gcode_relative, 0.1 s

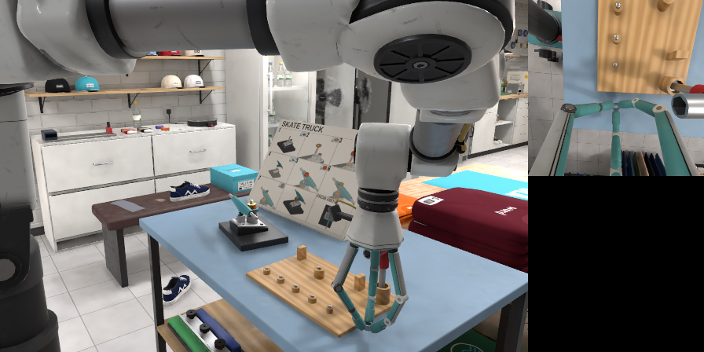R 495 -279 28, 0 1 -100, 93 -38 0, 9, tips 0 -11 199, 10 5 199, -9 5 199. Base. Camera 28 -695 437, 52 82 -25, 84 -54 0

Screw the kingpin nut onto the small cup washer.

G91 G1 X1.1 Y5.2 Z14.9 A-0.2 B-0.7 C0.5 S0.0
